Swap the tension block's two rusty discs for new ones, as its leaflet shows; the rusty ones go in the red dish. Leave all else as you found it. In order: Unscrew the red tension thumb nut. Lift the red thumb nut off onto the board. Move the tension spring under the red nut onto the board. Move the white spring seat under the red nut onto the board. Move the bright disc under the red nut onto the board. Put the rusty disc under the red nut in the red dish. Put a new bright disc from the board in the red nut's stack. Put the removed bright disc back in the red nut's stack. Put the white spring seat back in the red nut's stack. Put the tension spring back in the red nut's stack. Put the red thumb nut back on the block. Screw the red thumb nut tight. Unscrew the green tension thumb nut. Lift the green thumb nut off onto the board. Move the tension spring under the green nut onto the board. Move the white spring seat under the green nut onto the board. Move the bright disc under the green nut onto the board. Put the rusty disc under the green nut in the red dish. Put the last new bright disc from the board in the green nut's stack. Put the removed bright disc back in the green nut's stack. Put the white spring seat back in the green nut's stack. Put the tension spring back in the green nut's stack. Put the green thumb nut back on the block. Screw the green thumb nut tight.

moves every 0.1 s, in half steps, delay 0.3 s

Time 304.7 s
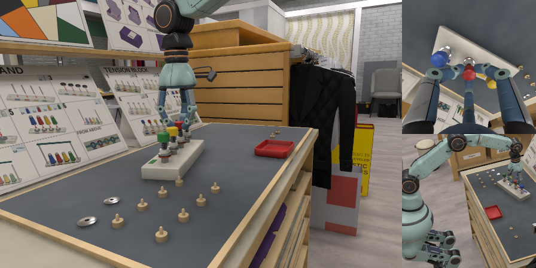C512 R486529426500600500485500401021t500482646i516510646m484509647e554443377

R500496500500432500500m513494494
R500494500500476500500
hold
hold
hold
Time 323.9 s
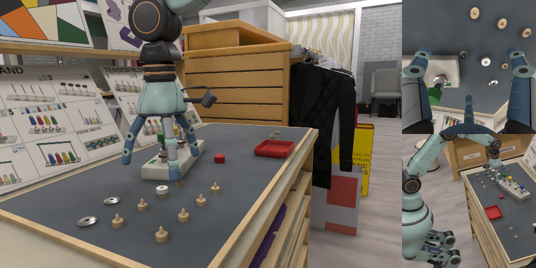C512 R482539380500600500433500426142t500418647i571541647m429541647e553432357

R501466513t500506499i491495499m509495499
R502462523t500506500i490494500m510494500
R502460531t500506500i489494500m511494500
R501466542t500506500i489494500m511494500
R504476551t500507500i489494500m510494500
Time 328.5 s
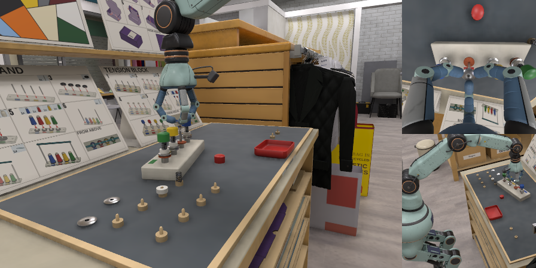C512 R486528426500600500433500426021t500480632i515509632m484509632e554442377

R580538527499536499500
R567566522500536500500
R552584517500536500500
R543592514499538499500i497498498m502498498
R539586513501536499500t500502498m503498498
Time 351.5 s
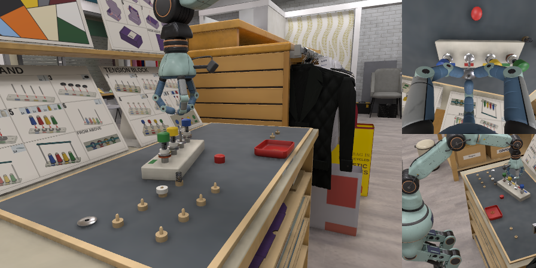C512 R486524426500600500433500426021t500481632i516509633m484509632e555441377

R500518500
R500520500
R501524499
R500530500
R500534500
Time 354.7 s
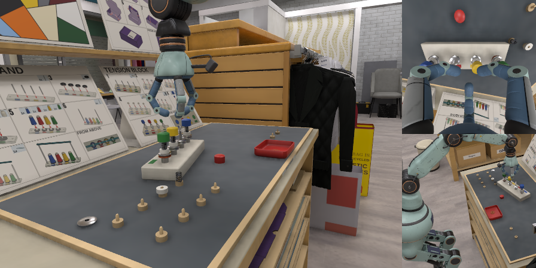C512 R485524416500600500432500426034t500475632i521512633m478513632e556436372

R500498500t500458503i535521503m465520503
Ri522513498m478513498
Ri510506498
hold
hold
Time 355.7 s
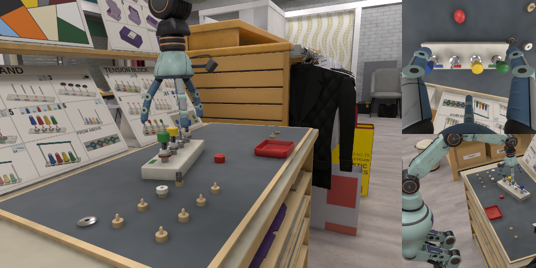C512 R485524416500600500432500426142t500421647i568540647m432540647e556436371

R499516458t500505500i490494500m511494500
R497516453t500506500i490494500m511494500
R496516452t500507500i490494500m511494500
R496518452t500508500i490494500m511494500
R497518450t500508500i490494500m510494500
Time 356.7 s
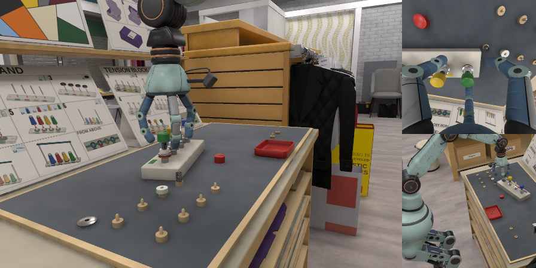C512 R483532394500600500432500426075t500448646i537521647m464521647e555431362

R497518453t500512500i495497500m506497500
R496516455t500512500i495497500m504497500
R497516456t500512500i496498500m503498500
R497514465t500501500i495497499m504498499
R499510473t500503498i491495496m509495497
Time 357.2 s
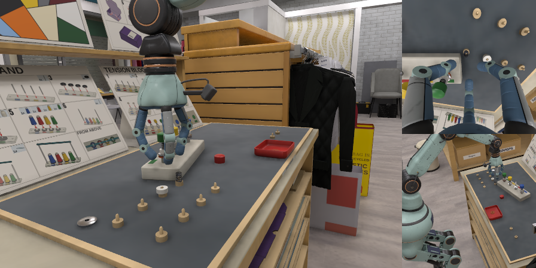C512 R482537381500600500432500426041t500466647i522513647m478513647e554431357

R499508479t500502499i498499499m501499499
R498506483t500506499i496498499m503498499
R499504490t500506499i497498499m503498499
Rt500504499
Rt500499502i505503502m496502502
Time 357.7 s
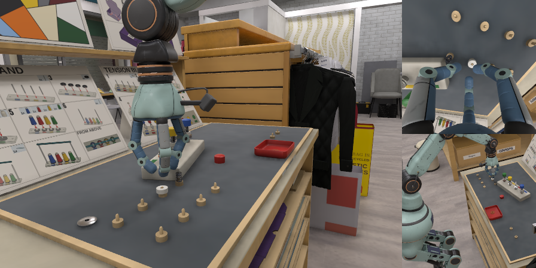C512 R481540372500600500432500426023t500476645i515508645m485509645e553431354

Rt500498502
R500502500m495503502
R500510500
R500518500499498499500
R500524500
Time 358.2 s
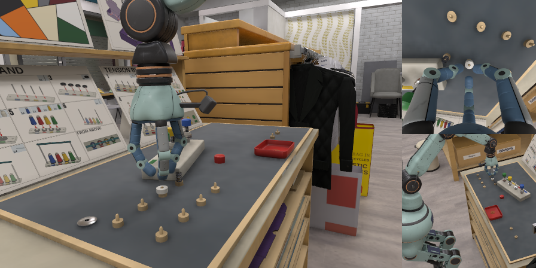C512 R481541370500600500432500426023t500479646i516509646m484509646e552431353

R500526500t500505500i496497500m504498500
R500524500
R500518500t500505500i495497500m505497500
R500510500t500505500i495497500m505497500
Rt500501499i499500499m501499499
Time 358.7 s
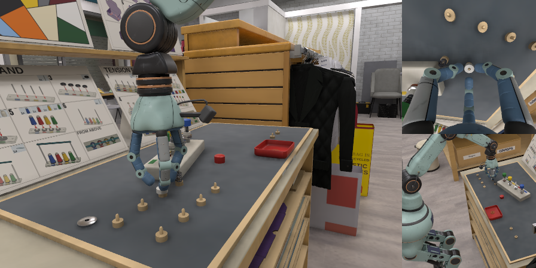C512 R481545370500600499433500426025t500480647i518510647m482510647e550433354

Rt500504498i494497497m505497497
Ri494496496m506497496
hold
Rm505497498
R500498500
R500482500i495497498
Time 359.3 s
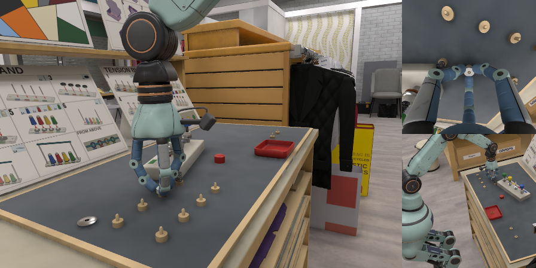C512 R481548370500600499433500426016t500484646i514508646m486508646e550434354

R500462500
R501442504
R500432511
R499428525
R503434541
R505444564
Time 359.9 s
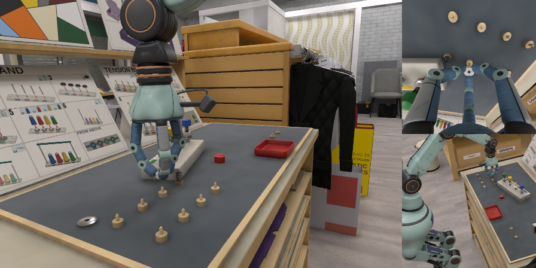C512 R481538371500600499433500426016t500484647i514508647m486508646e552431354

R506460585
R507476601
R506490606
R506494609503500500500
R506494609
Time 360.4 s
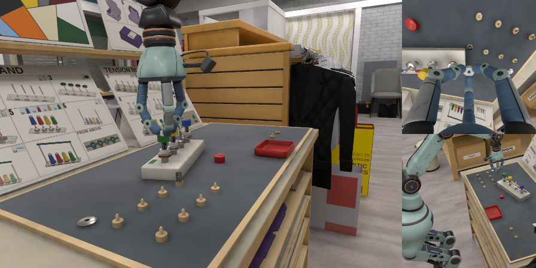C512 R482523387500600499433499426016t500484647i514508647m486508646e557427358

R508496608
R508496602
R506496579
R504498551
R502498526
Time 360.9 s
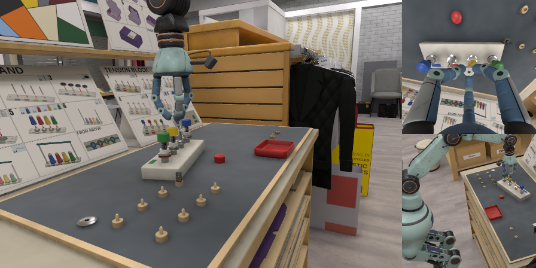C512 R485522417500600500433500426016t500484647i514508647m486508646e556435370

hold
hold
hold
hold
R497514500
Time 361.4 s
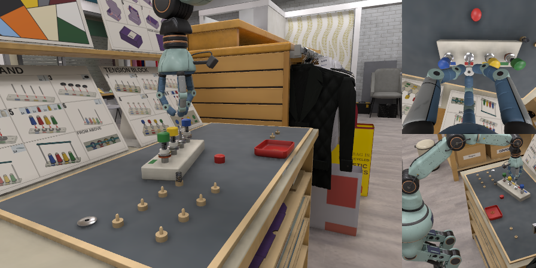C512 R486521426500600500433500426016t500484647i514508647m486508646e555441377

R497528500
R499530501
R500526500
R500522500
R500522500
R500528500
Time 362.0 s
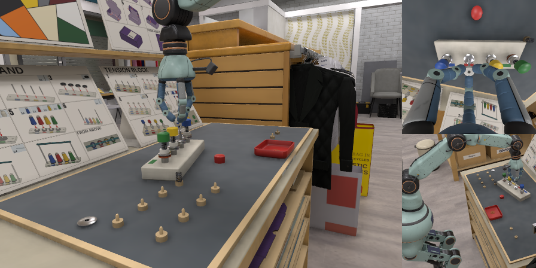C512 R485525426500600500433500426016t500484647i514508647m486508646e554442377

R500534500
R500534500
R500528500i496497498m503499498
R500516500t500501499i499499499m501500499
Rt500499500i501501500m499500500
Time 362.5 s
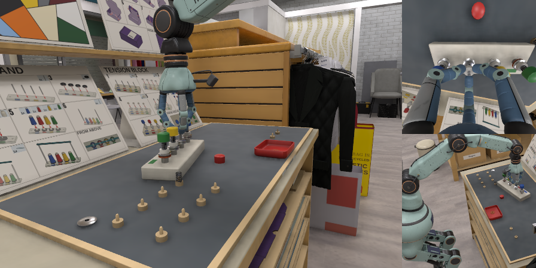C512 R486533426500600500433500426016t500484647i514508647m486508646e553445378

Rt500497500i503502500m497501500
Rt500495500i504502500m496502500
Rt500496500i503502500
hold
hold
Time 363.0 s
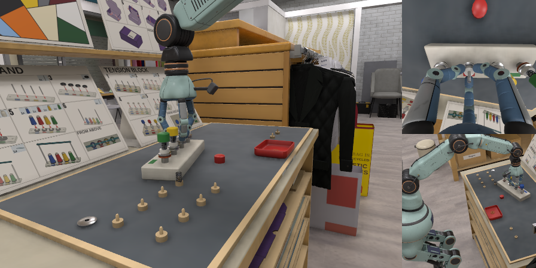C512 R486537426500600500433500426019t500483647i516509647m485509646e552446378

hold
hold
R500480500
R499458499t500504500i496498500m503498500
R500444497t500503499i495498498m504498499
R500440489t500503500i497499500m503499500
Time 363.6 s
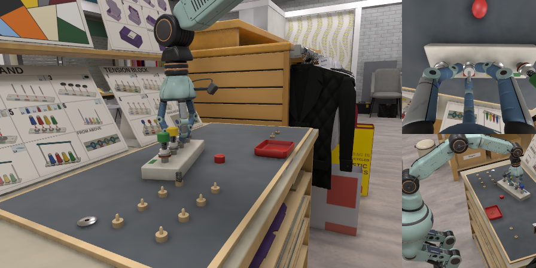C512 R486536426500600500433500426027t500479647i519510647m482510646e552446378

R501452463t500503499i497498499m503499499
R504470431t500499501i501501501m499501501
R506484407t500502499i496498499m503498499
R506492396t500500501i501500501m499500501
R506498393
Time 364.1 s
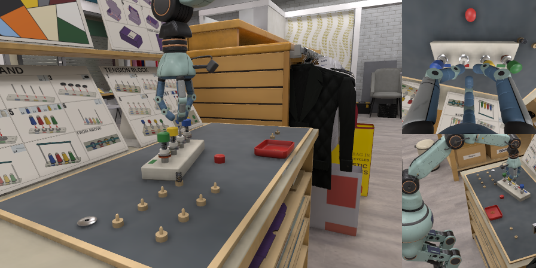C512 R486523421500600500433500426018t500483646i515508646m486509646e555439375

R508502394
R507516405
R506534418
R503560445
R502580473
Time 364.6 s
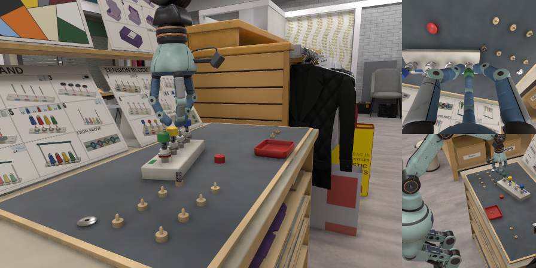C512 R487522393500600501433501426018t500483647i515508647m485509647e560426361

R500572492
R500550497
R501526499
hold
hold
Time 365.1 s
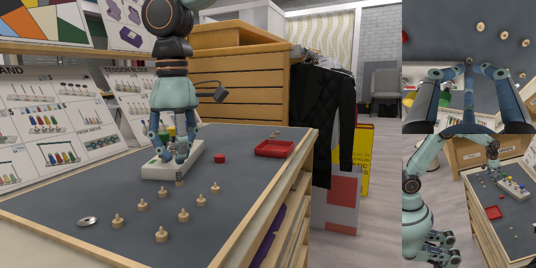C512 R487538383500600500433501426019t500483647i515508647m485509647e557428358

hold
R499508501
R499516501
R500520500
R500520500t500506500i495498500m504498500
R500520500
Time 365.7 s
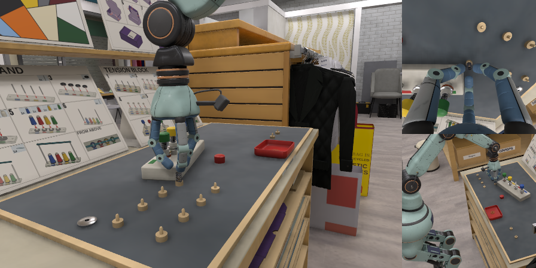C512 R487541382500600500433500426019t500483647i515508647m485509647e555429358

R500518500t500506500i495497500m505497500
R500510500t500506500i495497500m505497500
Rt500503498i497498498m502499498
Rt500505496i493496495m506497496
hold
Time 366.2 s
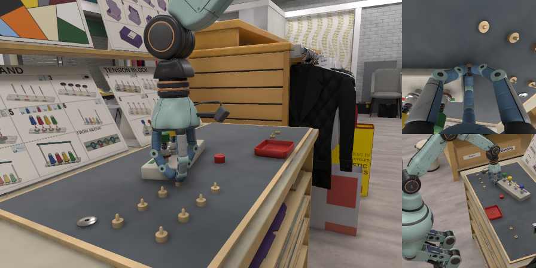C512 R487547383500600500433500426010t500488648i512507648m488507647e553432359

hold
Rt500504498i494497497
R500496500
R500480500
R500460500
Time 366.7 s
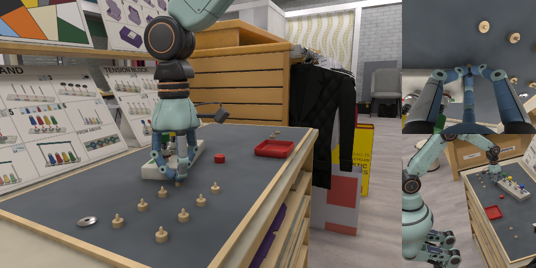C512 R487547383500600500433500426008t500489646i511506646m489506646e553432359

R498442504
R501432510
R499426523
R497430538
R497444561
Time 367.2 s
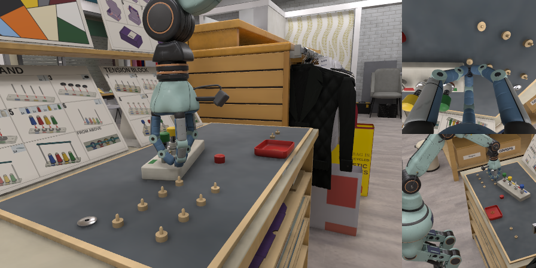C512 R487537383500600500433500426008t500489646i511507647m489506646e556429358

R494458582
R492478600
R492494609
R493500610
R495502603
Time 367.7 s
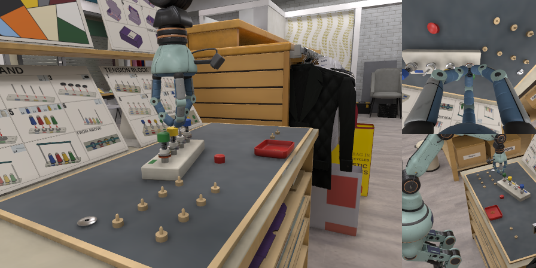C512 R487522399500600500433500426008t500489646i511507646m489506646e560426362

R496502581
R497500555
R499500528
hold
hold
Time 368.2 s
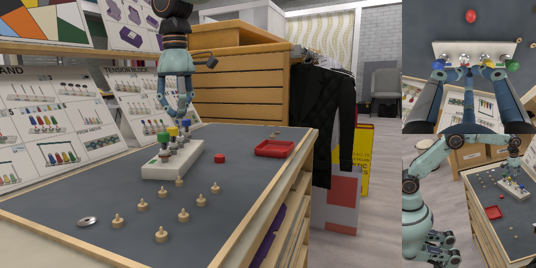C512 R486521424501600500433500426008t500489646i511507646m489506646e555439375

hold
hold
R500510500
R501520501499502501500
R501524501
R501522501t500503499i494496497m506498497
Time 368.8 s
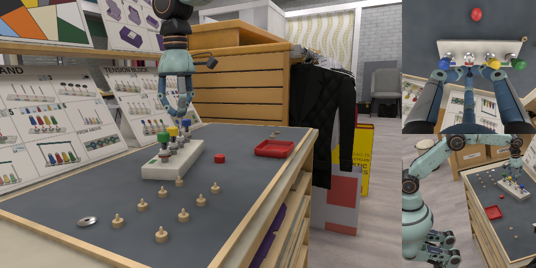C512 R486522427500600500433500426008t500489646i511507646m489506646e555441377

R501518499
R500518500
R500522500
R500526500
R500526500
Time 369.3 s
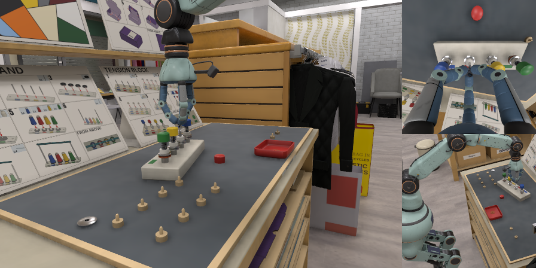C512 R486527427500600499432499426008t500489647i511506647m489506646e554442377

R500522500i495498498m504499499
R500514500t500501499i498499499m501500499
Rt500499500i501500500m499500500
Rt500496500i503501500m497501500
Rt500495500i504502500m496502500
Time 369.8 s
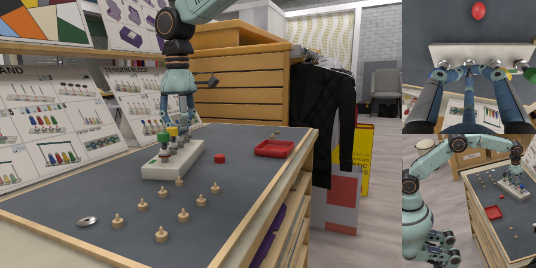C512 R486533427500600499432499426008t500489647i511506647m489507646e553444378

Rm497502500
Rt500497500i501501500m499501500
Ri500501500
hold
hold
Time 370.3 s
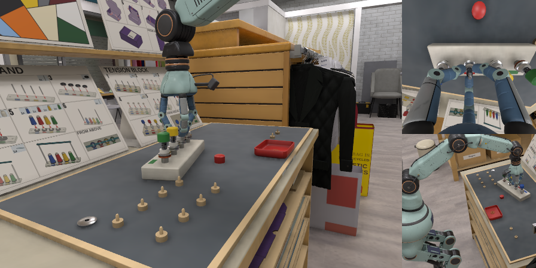C512 R486534427500600499432499426017t500484647i515508647m486509646e553444378

R500482500
R500466500t500494500i505503500m494503501
R503458497t500493500i506504500
R510462496m494503500
R532474487
R556492478
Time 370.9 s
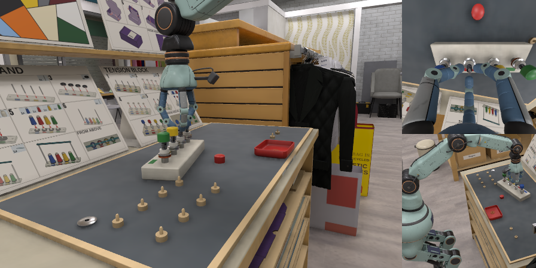C512 R486529427500600500432499426024t500479647i517510647m483510647e554443378

R572516471
R575538469
R567556473
R556562478
R540552484
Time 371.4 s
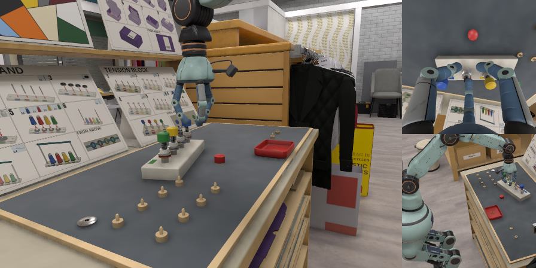C512 R499528421499600500432499426033t500476647i521512647m479512646e561431373

R524534488
R511518495
hold
R500500500
hold
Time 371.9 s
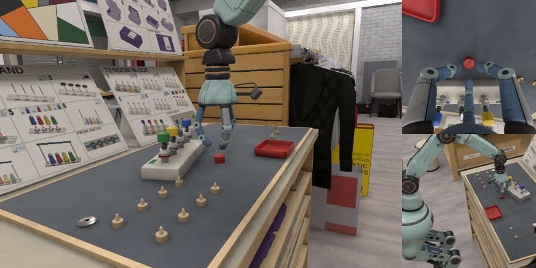C512 R510540416499600499432499426033t500476647i521512647m479512646e565427372

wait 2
R499512501
R499524501501500499500
R499528501
R500528500t500505500i495497500m504498500
R501526501
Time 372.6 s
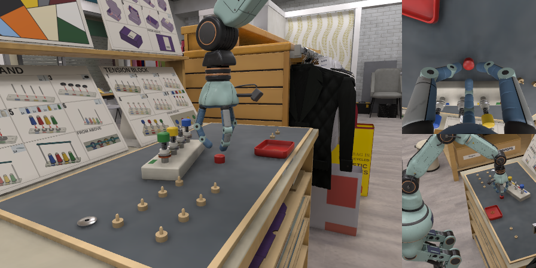C512 R510541416500600499432499426033t500476647i521512647m479512646e565427372

R500522500t500505500i495497500m504498500
R500514500t500505500i495497499m504498500
Rt500501500i497498499m501499500
Rt500504498i494497497m506497497
R500500500t500505497i492495496m508495496
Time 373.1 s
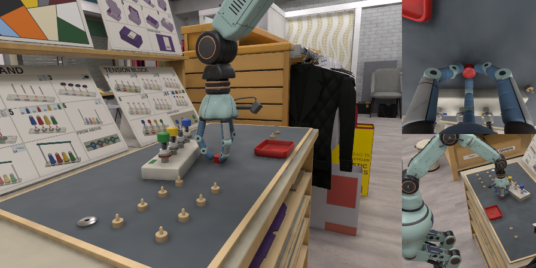C512 R510549417500600500432500426025t500480647i517510647m482511647e562431374

Rt500506497i492496496
hold
R500496500
R500482500
R496464501500492500500i492496496m508496496
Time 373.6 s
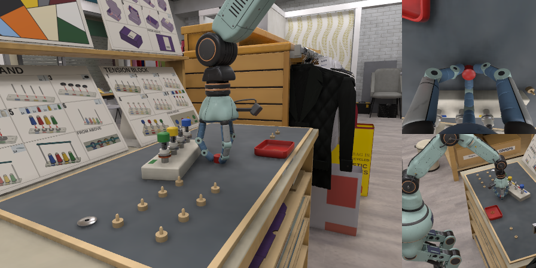C512 R510549417500600500432500426022t500481646i516509646m483510646e562431374

R480450508500458500500
R460438516500424500500i492495496
R443432524500406500500t500506497m509495496
R430430527500402500500t500507497i490495496m510495496
R425430529500402500500i490495495m510494495
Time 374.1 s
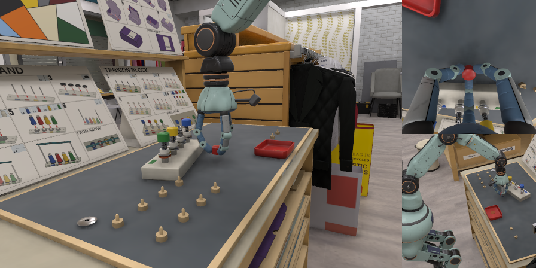C512 R508542417500600500443500418021t500482646i515509646m483510646e564429373

R430436527500404500500
R446452521500404500500
R464468514500412503500
R481484506500444503500
R494494503
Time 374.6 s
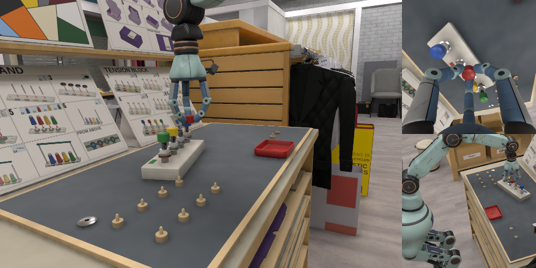C512 R491523425501600500529500404021t500482646i515509646m483509646e558436375

hold
hold
R500514500
R501526501
R503534500
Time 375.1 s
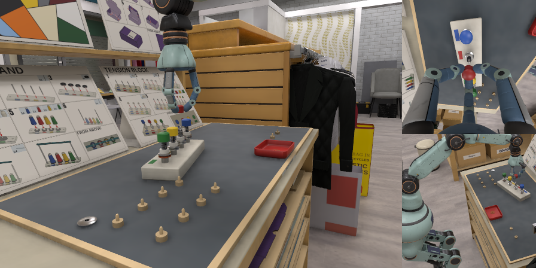C512 R486519426500600500566500425021t500482646i515509646m483509646e556440376

R501534499
R500526500
R500520500
R500516500
R500514500
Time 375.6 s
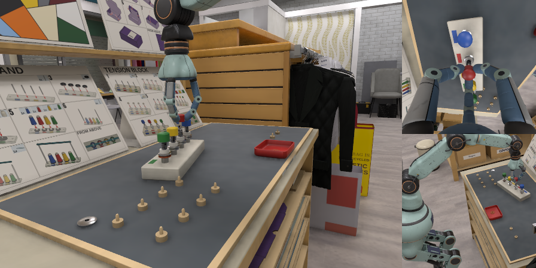C512 R486525426500600500566500425021t500482646i515509646m483509646e555441377

R500508500
hold
hold
R500502500500548500500
R500504500500598500500
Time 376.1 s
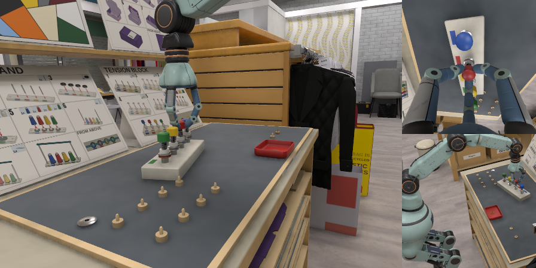C512 R486529426500600500566500425021t500482646i515508646m483509646e554442377

R497504500500620500500
R497502500499620499500
R499504501499622499500
R499504501500620500500
R499502501500622500500
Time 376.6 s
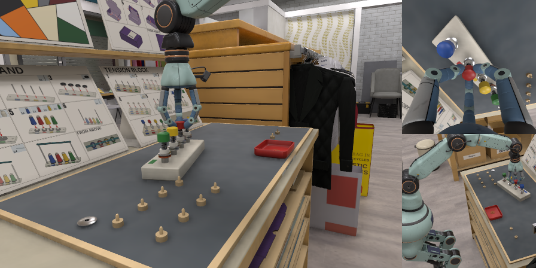C512 R486529426500600501503501400021t500482646i516508646m484510646e554442377

R499502501500620500500
R499504501500620500500t500507497i489496496
R499504501500622500500
R499502501500622500500
R499502501500620500500
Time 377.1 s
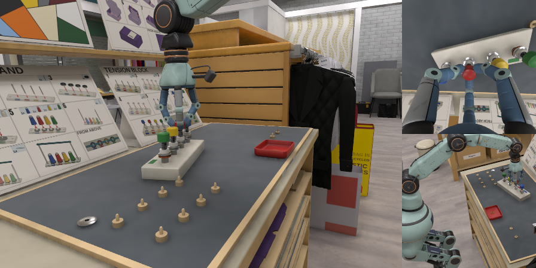C512 R486529426500600500411500454021t500482646i516508646m484510646e554443377

R500504503500620500500
R500504503500620500500
R500502503500620500500
R500502503500622500500i489497496m509493496
R501504501500622500500
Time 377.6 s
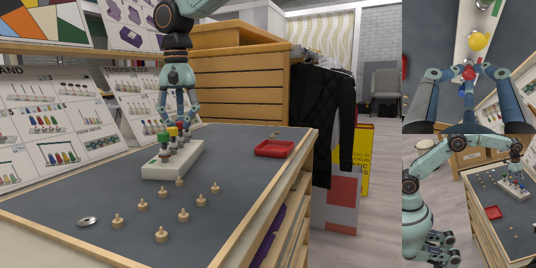C512 R486529426500600500420500559021t500482646i516508646m484510646e554443377

R501504501500620500500
R501502501500622500500
R501504501500622500500
R501504501500622500500
R501502501500620500500
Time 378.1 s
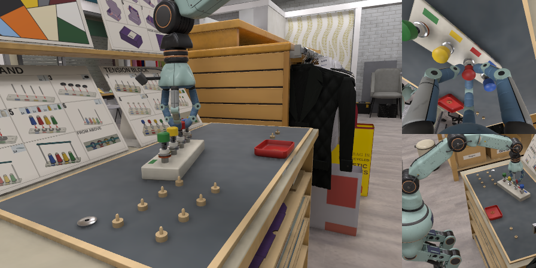C512 R486529426500600500519500598021t500482646i516509646m484510646e554443377

R501502499500620500500
R501504499500620500500
R500504500499622499500
R500504500499612499500t500506498i492498497m507495497
R500504500500570500500t500502499i497499499m503498499
